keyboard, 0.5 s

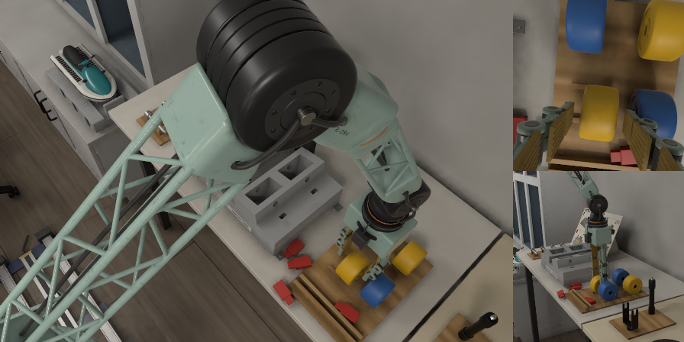R 273 1002 429, -1 100 0, 64 1 -77, 72. Camera 1092, 2 82 57, 100 -2 0

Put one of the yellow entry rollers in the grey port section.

> f3 x33
